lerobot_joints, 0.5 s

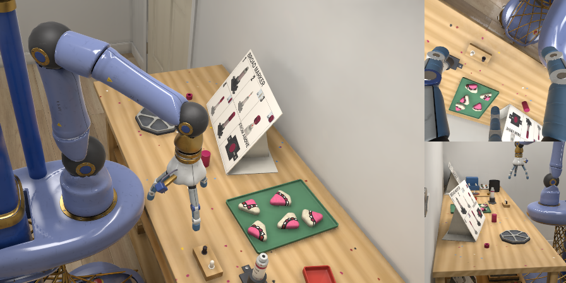R joints 7 -11 -37 122 -7 67 -130, 257 -223 252, 0 0 -100, 0 100 0, 142, tips 0 -82 147, 71 41 147, -71 41 147. Torso joints 500. Base. Camera -48 -884 1053, 37 68 -64, 91 -40 10
{"j1.pos": 6.8, "j2.pos": -11.1, "j3.pos": -36.8, "j4.pos": 122.0, "j5.pos": -7.2, "j6.pos": 67.1, "j7.pos": -130.3, "grip.pos": 100, "thumb_x.pos": 0.0, "thumb_y.pos": -81.8, "thumb_z.pos": 146.7, "index_x.pos": 70.7, "index_y.pos": 40.7, "index_z.pos": 146.7, "middle_x.pos": -70.7, "middle_y.pos": 40.7, "middle_z.pos": 146.7, "t1.pos": 499.6, "forward.pos": 0.0, "left.pos": 0.0, "turn_left.pos": 0.0}

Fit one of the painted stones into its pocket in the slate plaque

{"j1.pos": 5.7, "j2.pos": -1.5, "j3.pos": -36.1, "j4.pos": 120.7, "j5.pos": -1.0, "j6.pos": 60.7, "j7.pos": -122.9, "grip.pos": 85, "thumb_x.pos": 0.0, "thumb_y.pos": -67.8, "thumb_z.pos": 146.9, "index_x.pos": 58.5, "index_y.pos": 34.4, "index_z.pos": 147.0, "middle_x.pos": -58.5, "middle_y.pos": 34.4, "middle_z.pos": 147.0, "t1.pos": 499.6, "forward.pos": 0.0, "left.pos": 0.0, "turn_left.pos": 0.0}
